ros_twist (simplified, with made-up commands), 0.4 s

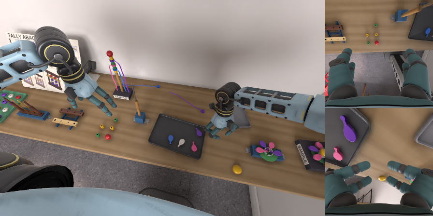R 438 -164 58, -26 -17 -95, 55 -83 0, 30, tips 19 -23 109, 19 23 109, -19 23 109, -19 -23 109. L 348 323 243, 0 0 -100, 0 -100 0, 112, tips 19 66 131, 19 -66 131, -19 -66 131, -19 66 131. Base. Camera 123 19 645, 55 14 -82, 24 -97 0

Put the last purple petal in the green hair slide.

right_twist: {linear: {x: -0.003, y: 0.098, z: -0.055}, angular: {x: 0.00, y: 0.00, z: 0.50}}
right_gripper: {position: 0.030}
right_thumb: {thumb_x: 0.000, thumb_y: 0.000, thumb_z: 0.000}
right_index: {index_x: 0.000, index_y: 0.000, index_z: 0.000}
right_middle: {middle_x: 0.000, middle_y: 0.000, middle_z: 0.000}
right_ring: {ring_x: 0.000, ring_y: 0.000, ring_z: 0.000}
left_twist: {linear: {x: 0.000, y: 0.002, z: -0.001}, angular: {x: 0.00, y: 0.00, z: 0.00}}
left_gripper: {position: 0.112}
left_thumb: {thumb_x: 0.000, thumb_y: 0.000, thumb_z: 0.000}
left_index: {index_x: 0.000, index_y: 0.000, index_z: 0.000}
left_middle: {middle_x: 0.000, middle_y: 0.000, middle_z: 0.000}
left_ring: {ring_x: 0.000, ring_y: 0.000, ring_z: 0.000}
cmd_vel: {linear: {x: 0.000, y: 0.000}, angular: {z: 0.000}}
